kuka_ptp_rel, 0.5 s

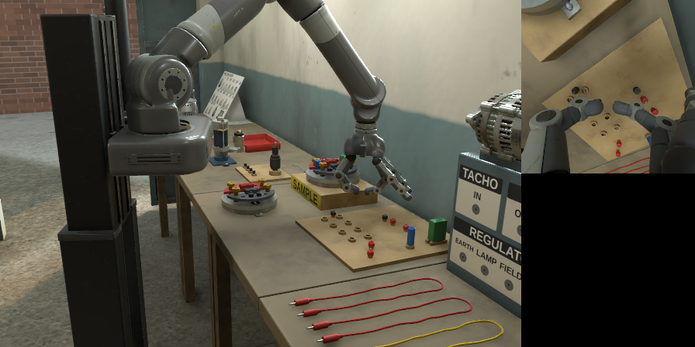R joints -38 48 -20 99 12 43 12, 574 216 888, -1 -2 -100, 95 -31 0, 13, tips 0 -20 158, 30 124 157, 0 17 160, -30 125 157. Torso joints 844. Base. Camera 256 -1108 1353, 2 96 -29, 100 -3 -1

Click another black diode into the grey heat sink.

PTP_REL {A1 6.20, A2 7.71, A3 0.91, A4 -11.64, A5 -0.85, A6 4.20, A7 -3.00}
GRIP(13.3)
